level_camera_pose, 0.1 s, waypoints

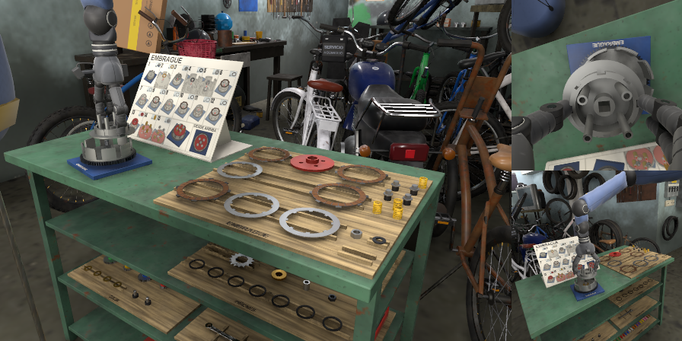R -376 282 1043, 1 100 0, -58 1 82, 94, tips 0 -44 178, 15 64 178, -15 81 178. Base. Camera 403, 0 37 93, 100 0 0
R406571511501600500442501582094t500500500i500500500m500500500 B500500500

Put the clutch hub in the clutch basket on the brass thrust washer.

R400573513500600500442500582079t500522495i500471499m500499500
